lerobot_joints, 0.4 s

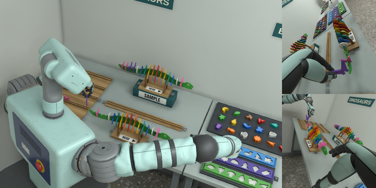R joints 95 58 -129 70 -149 -69 -69, 499 -235 172, -32 32 -89, 41 89 17, 81, tips 13 -10 103, 18 89 104, 3 90 105. L joints 3 38 15 126 95 -110 18, 370 319 161, 0 0 -100, -80 59 0, 0, tips 12 -33 105, 14 -46 105, 6 -37 56. Torso joints 311. Base. Camera -416 -813 1354, 54 53 -65, 74 -67 7
{"right_j1.pos": 94.6, "right_j2.pos": 58.0, "right_j3.pos": -129.2, "right_j4.pos": 69.9, "right_j5.pos": -148.9, "right_j6.pos": -69.1, "right_j7.pos": -69.2, "right_grip.pos": 100, "right_thumb_x.pos": 12.6, "right_thumb_y.pos": -10.4, "right_thumb_z.pos": 103.3, "right_index_x.pos": 17.8, "right_index_y.pos": 89.0, "right_index_z.pos": 104.3, "right_middle_x.pos": 3.4, "right_middle_y.pos": 89.6, "right_middle_z.pos": 105.3, "left_j1.pos": 2.7, "left_j2.pos": 37.7, "left_j3.pos": 14.6, "left_j4.pos": 126.2, "left_j5.pos": 95.2, "left_j6.pos": -109.7, "left_j7.pos": 18.0, "left_grip.pos": 0, "left_thumb_x.pos": 12.5, "left_thumb_y.pos": -33.2, "left_thumb_z.pos": 104.6, "left_index_x.pos": 13.7, "left_index_y.pos": -45.8, "left_index_z.pos": 105.0, "left_middle_x.pos": 5.7, "left_middle_y.pos": -37.4, "left_middle_z.pos": 56.0, "t1.pos": 310.7, "forward.pos": 0.0, "left.pos": 0.0, "turn_left.pos": 0.0}

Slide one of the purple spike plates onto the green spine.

{"right_j1.pos": 94.5, "right_j2.pos": 58.0, "right_j3.pos": -129.2, "right_j4.pos": 69.9, "right_j5.pos": -148.9, "right_j6.pos": -69.1, "right_j7.pos": -69.3, "right_grip.pos": 100, "right_thumb_x.pos": 12.6, "right_thumb_y.pos": -10.3, "right_thumb_z.pos": 103.3, "right_index_x.pos": 17.8, "right_index_y.pos": 89.0, "right_index_z.pos": 104.3, "right_middle_x.pos": 3.4, "right_middle_y.pos": 89.6, "right_middle_z.pos": 105.3, "left_j1.pos": 12.9, "left_j2.pos": 38.5, "left_j3.pos": 6.2, "left_j4.pos": 118.8, "left_j5.pos": 103.6, "left_j6.pos": -112.6, "left_j7.pos": 9.2, "left_grip.pos": 0, "left_thumb_x.pos": 13.5, "left_thumb_y.pos": -38.8, "left_thumb_z.pos": 102.3, "left_index_x.pos": 14.4, "left_index_y.pos": -40.6, "left_index_z.pos": 103.1, "left_middle_x.pos": 5.7, "left_middle_y.pos": -37.4, "left_middle_z.pos": 55.8, "t1.pos": 311.5, "forward.pos": -0.1, "left.pos": 0.0, "turn_left.pos": 0.0}
